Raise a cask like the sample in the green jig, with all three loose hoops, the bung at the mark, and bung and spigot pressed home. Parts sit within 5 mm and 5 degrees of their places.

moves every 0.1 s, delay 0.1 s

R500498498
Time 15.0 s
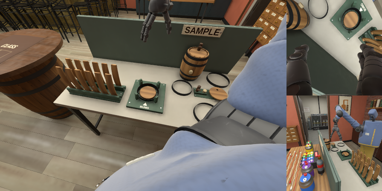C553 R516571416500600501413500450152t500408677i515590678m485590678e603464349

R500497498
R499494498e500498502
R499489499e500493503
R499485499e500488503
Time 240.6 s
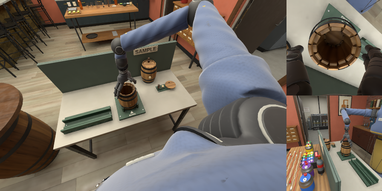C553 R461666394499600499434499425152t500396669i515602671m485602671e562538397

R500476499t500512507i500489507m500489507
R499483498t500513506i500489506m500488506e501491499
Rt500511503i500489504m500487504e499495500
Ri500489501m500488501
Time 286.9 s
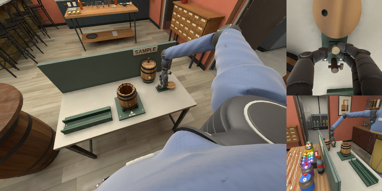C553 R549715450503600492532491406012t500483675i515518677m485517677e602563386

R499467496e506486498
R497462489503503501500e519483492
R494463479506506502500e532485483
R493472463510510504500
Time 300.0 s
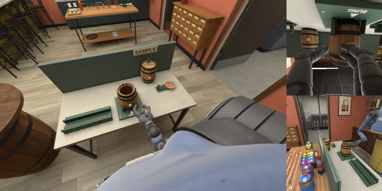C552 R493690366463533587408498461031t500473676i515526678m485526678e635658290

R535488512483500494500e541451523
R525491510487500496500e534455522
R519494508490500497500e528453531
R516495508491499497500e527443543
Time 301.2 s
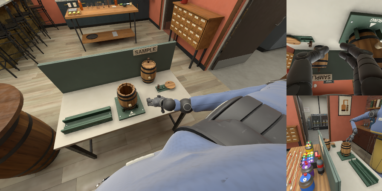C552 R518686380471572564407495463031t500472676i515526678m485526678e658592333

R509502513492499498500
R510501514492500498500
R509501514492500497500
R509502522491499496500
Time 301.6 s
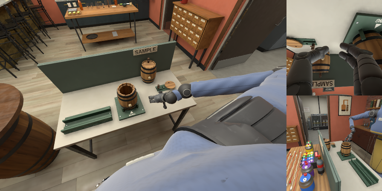C552 R522686387473578556407494464031t500472676i515526678m485526678e656585338

R511504534488500496500
R512506542486500495500
R513507547485500494500
R512507549485500494500
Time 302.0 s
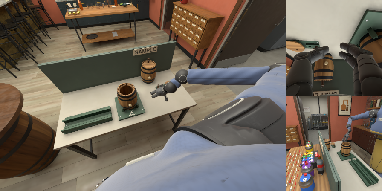C552 R527689401477588542407493464031t500472676i515526678m485526678e651589343

R512507550485500494500
R511508549485500494500
R511508549485500494500
R509507544487500495500
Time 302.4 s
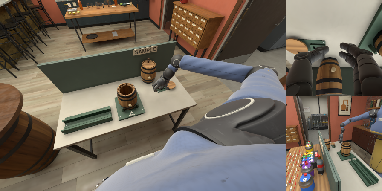C553 R533693422484596522406493466031t500472676i515526678m485526678e638600353

R506505533490500496500
R505504524493500496500
R504503521494500497500e475506519
R504503521494500497500e476495522
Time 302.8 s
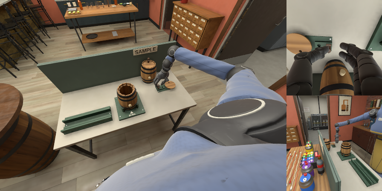C553 R537695435489599508406492467031t500472676i515526678m485526678e627605361

R504503522494500497500e477485525
R504503522494500497500e477481525
R503501515496500498500e483486518
R502499506e492494508
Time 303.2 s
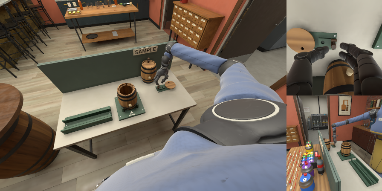C553 R539697445493600498406492468031t500472676i515526678m485526678e619598370

R501498499
hold
hold
hold
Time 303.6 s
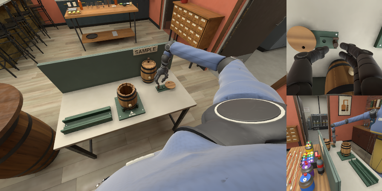C553 R540697445493600498406493468031t500472676i515526678m485526678e619597370

hold
hold
hold
R500497498
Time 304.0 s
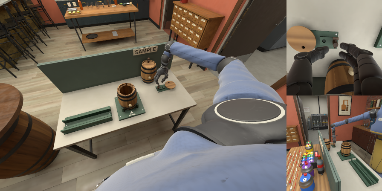C553 R540697445493600498406493468031t500472676i515526678m485526678e619597370

hold
hold
hold
R498507497500502500500e496499503
R498516496500503499500e496497504
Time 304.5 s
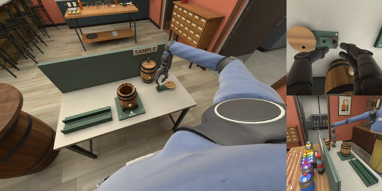C553 R539697445493600498406493468031t500472676i515526678m485526678e619597370

R498522497e495498504
R498524497500501500500e495499504
R498523498e494503503
R498522498
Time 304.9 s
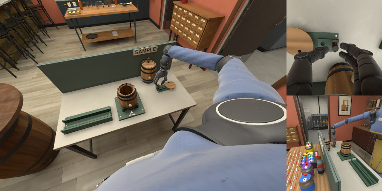C553 R539708445494600497405493471031t500472676i515526678m485526678e617596372

R498518498
R499514497
R499507498
hold
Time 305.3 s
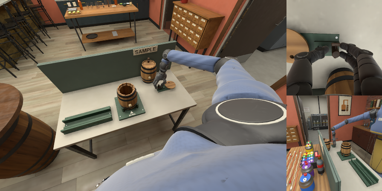C553 R538715444494600497405493471031t500472676i515526678m485526678e615599371

hold
Rt500504500i500495500m500495500
Ri500494500m500494500
Rt500504501
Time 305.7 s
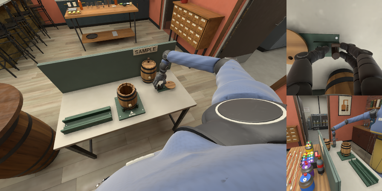C553 R538716444494600498405493471026t500475676i515523678m485523678e616599371

Rt500504501i500494500m500494500
Rt500505500i500494500m500494500
Rt500506500i500494500m500494500
Rt500506500i500494500m500494500
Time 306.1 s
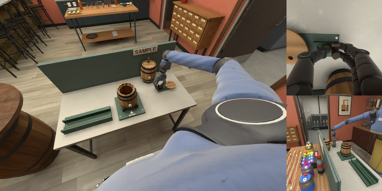C553 R538716444494600498405493471014t500480677i515516679m485517679e616599371

Rt500501500i500494500m500499500
Rt500504498i500497498m500496498
Rt500511495i500492496m500491496
Rt500519492i500488494m500486494
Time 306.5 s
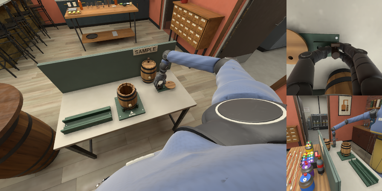C553 R538716445494600498405493471011t500481677i515514678m485515678e616599371

Rt500515494i500491496m500489496
hold
Ri500491496m500488495
Rt500514494
hold
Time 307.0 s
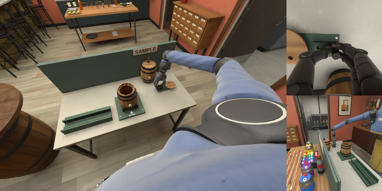C553 R538716444494600498405493471009t500483676i515513677m485515678e616599371

Rt500515493m500487495
R500497499i500490496
R500490499t500516493
R500482499m500486495
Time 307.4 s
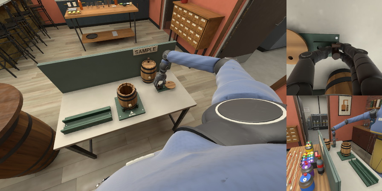C553 R538715444494600498405493471008t500483676i515513677m485515678e616599371

R505474503i500489496
R513472508500499500500t500517493m500486494e504481504
R526481517m500485494e504479504
R535491525500498500500e501488503
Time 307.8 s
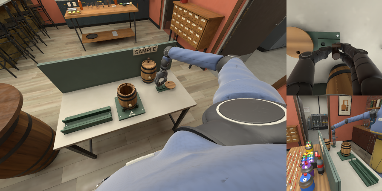C553 R542706447494600498405493470008t500483676i515513677m485515678e619591372

R540498528t500518492i500488495e499495502
R540499528500498500500m500484494
R534498523
R524498516501499500500
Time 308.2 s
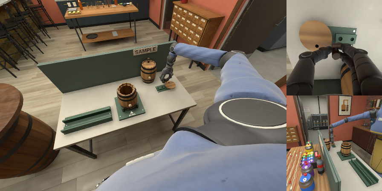C553 R559705459493600497406493467008t500483676i515512677m485515678e618589373

R512497507501499500500
hold
hold
hold
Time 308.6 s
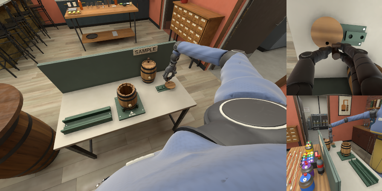C553 R563705463493600497406492466008t500483676i515512677m485515678e619589373

hold
hold
hold
R508501500501501500500t500528485i500480491m500476489
R516504500502502500500t500538477i500472486m500468483
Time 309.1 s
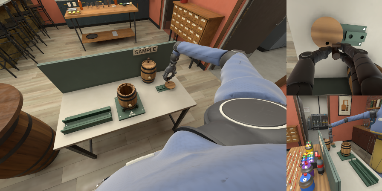C553 R564706463493600498406493467008t500483676i515512677m485515678e619589372

R518507500502503500500t500538476i500472485
R514509499502502501500m500467483
R507509500i500473486
R502509499t500537477m500467482
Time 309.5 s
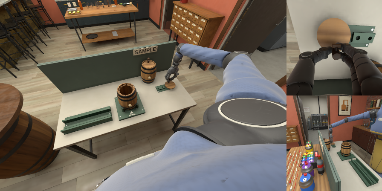C553 R570710464492600500405493469006t500484675i515511677m485515678e622590370

R499507499
R499505498
hold
R500499498
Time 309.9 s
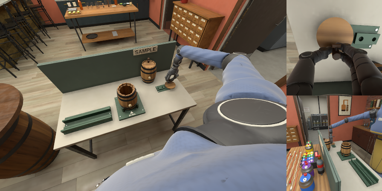C553 R570713463492600500405493469006t500484675i515511677m485515678e622591370

hold
hold
R499502499
R499505499
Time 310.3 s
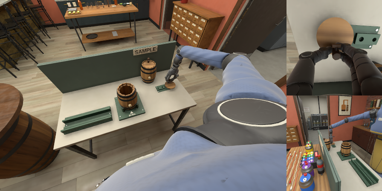C553 R571714464492600500405493469006t500484675i515511677m485515678e621591370

R499507498
R499511498
R499514498i500472485m500468484
R499516498
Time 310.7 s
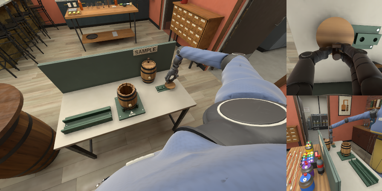C552 R571714465492600501405493469005t500485675i515511676m485515677e621592372

R499516498500500499500
R499516498
hold
hold
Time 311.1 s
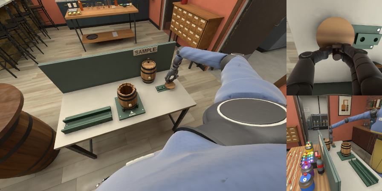C552 R571715466492600501405493469005t500486674i515511676m485515677e620593373

R499509498
R499501498
R499495499
R499487498
R497474496
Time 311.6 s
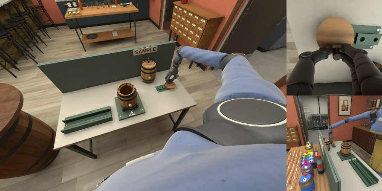C553 R571714464492600500405493469005t500486674i515511676m485516678e621591370

R492463492
R481460485
R470461478
R463463476e500490503
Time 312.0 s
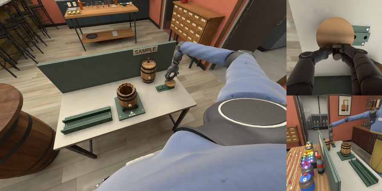C553 R565700460493600501405494469005t500486674i515511676m485516678e626586369

R461464477e497486506
R460465475e495484508
R459466474e494489507
R460468473e492495507
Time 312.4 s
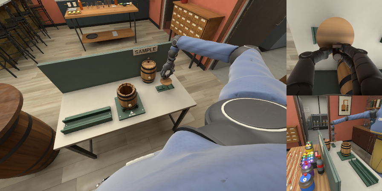C553 R549685450493600502405494469005t500486674i515511676m485516678e626579370

R459468473e489496509
R458469473e487493511
R457470473499501500500e485488513
R457471473e484481514
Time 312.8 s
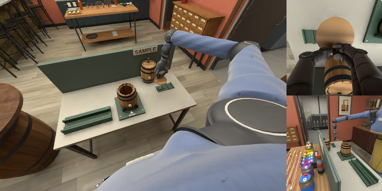C553 R532672439493600502405494469005t500486674i515511676m485516678e622575374

R456471472e482478515
R457472472e479479516
R456473471e478477516
R456475471e476479516
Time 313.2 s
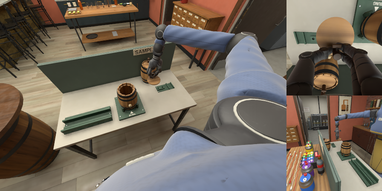C553 R514661428493600502405494470005t500486674i515511676m485516678e615566380

R455476471e472479517
R454478470e470473517
R454481470
R454487470
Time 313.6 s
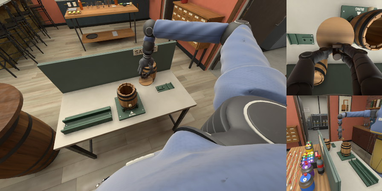C553 R495652416493600502405494470005t500486674i515511676m485516678e602556387

R456493471
R464496476499500500500
R474497482
R486498490
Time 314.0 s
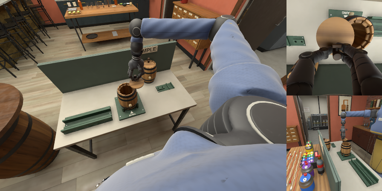C553 R479650405493600501405494470005t500486674i515511676m485516678e589556392

Re495448499
R500498498
hold
hold
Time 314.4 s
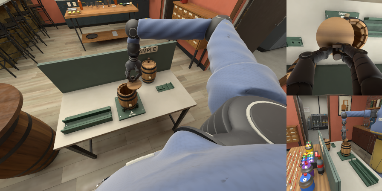C553 R477650404493600501405494470005t500486674i515511676m485516678e588557392

R499498499499500500500
R499498498
Re498447498
Re495429498
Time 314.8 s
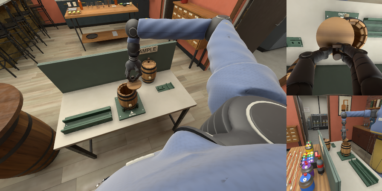C553 R477650404493600500405493470005t500486674i515511676m485516678e588553393

hold
hold
hold
hold
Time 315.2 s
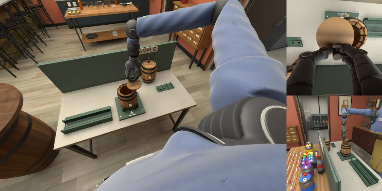C553 R477649404493600500405493470005t500486674i515511676m485516678e587538392

hold
hold
hold
R499498498
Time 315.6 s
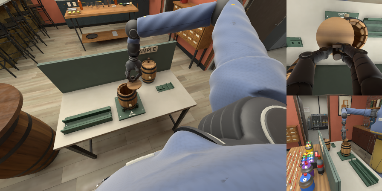C553 R477650404493600500405493470005t500486674i515511676m485516678e586538392

hold
hold
R491500497e493494502
R482501495501500500500e483487504
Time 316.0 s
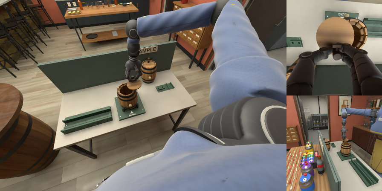C553 R476650404493600500405493471005t500486674i515511676m485516678e585537392

R473501493e477490506
R471503493501500501500e476499506
R472505493
R476507493
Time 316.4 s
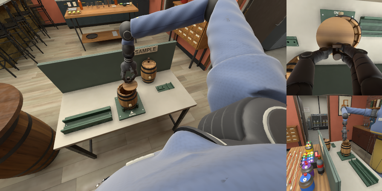C553 R466651402492600501405493470005t500486674i515511676m485516678e574535395

R485513495
R493518497
R498516498
R500511498
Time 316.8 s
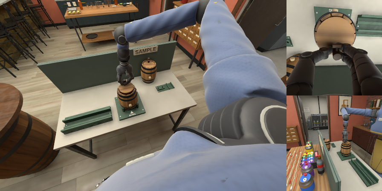C553 R460658401492600501405493470005t500486674i515511676m485516678e569539396

R500508498
R499507498
hold
hold
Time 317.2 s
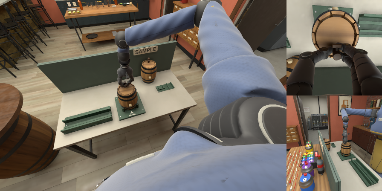C553 R460662401492600502405492470005t500485674i515511676m485516678e569541397

R500500499
hold
hold
Rt500528485i500478489m500474488
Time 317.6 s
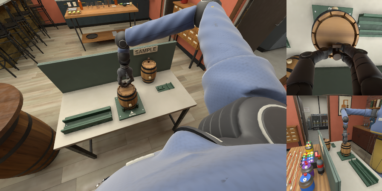C553 R460662401491600501405492470007t500485675i515512677m485516678e569541397

Rt500510496i500492497m500491497
Rt500499500i500501500m500501500
R500501498t500498500i500502500m500502500
Rt500497500i500503500m500503500
Rt500496500i500504500m500503500
Rt500492501i500510501m500505499
Rt500489502i500512501m500505499
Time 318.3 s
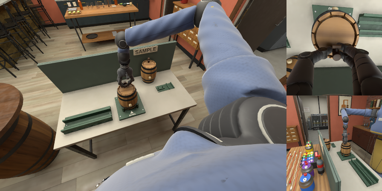C553 R460662401492600502405492470013t500482674i515515677m485520678e569541397

Rt500488503m500503500
Rt500488504i500503501
R500500498t500484503i500505501m500505501
R500494498t500483503
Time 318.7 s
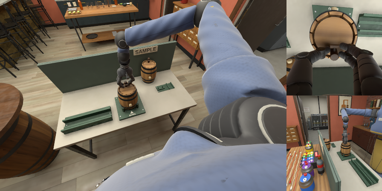C553 R460661401492600502405493470026t500476675i515525678m485524678e569541397

R500486498t500484502m500504500e504493499
R499472497501501500500t500492501e504485498
R497461492502503499500t500500499i500506500m500507500e499477497
R491464478506509495500t500495499i500514500m500515500
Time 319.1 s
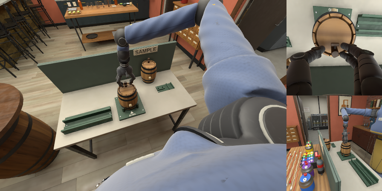C553 R460654400492600502404493471047t500459678i515529678m485529678e569535396

R484472465510516492500t500487499i500522500m500522500
R479486459513519490500t500479500i500527500m500526500
R480497460514520490500t500475500i500528500m500528500
R483506466514518492500t500474499i500528499m500528499
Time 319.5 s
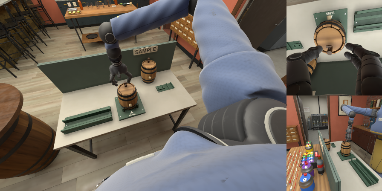C553 R454645387504598518400505494085t500445677i515553679m485553679e543526397

R488510472513515494500t500472499i500527499m500527499e427487492
R491513474512513495500t500476500i500527498m500527498e427479486
R491515477512513496500t500473493i500528493m500528493e425481481
R491519479512513496500t500479491i500521491m500521491e425490478
